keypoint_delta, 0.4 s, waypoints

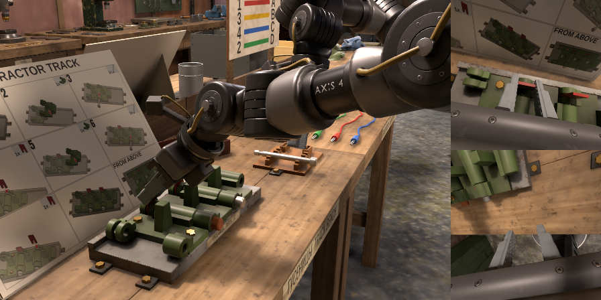R 130 262 810, -16 93 -32, 41 36 84, 36. L -119 314 702, -60 74 30, 45 0 89, 25. Base. Camera 380, 0 33 95, 100 0 0

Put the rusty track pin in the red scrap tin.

R488502485 L499459497493501485507500512 B500500500
